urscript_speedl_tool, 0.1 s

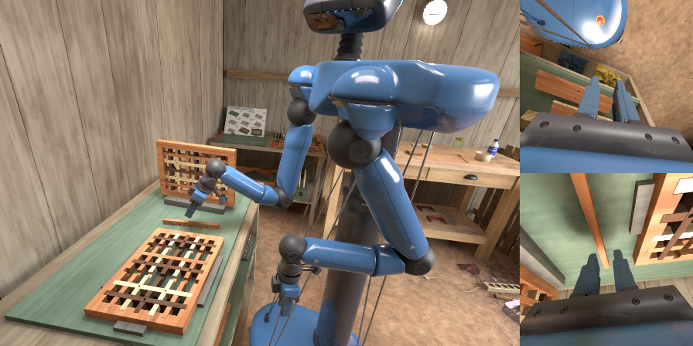R -249 557 892, -47 88 3, -6 0 -100, 24. L 114 671 561, 0 100 0, 11 0 -99, 24. Base. Camera 1472, 2 38 92, 100 -6 0

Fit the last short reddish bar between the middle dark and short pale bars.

speedl(in_tool([-0.064, -0.011, 0.030, 0.00, 0.00, 0.00]), a=5) # right
rq_move(190) # right
speedl(in_tool([0.000, 0.000, 0.000, 0.00, 0.00, 0.00]), a=5) # left
rq_move(190) # left
set_base([0.000, 0.000, 0.00])
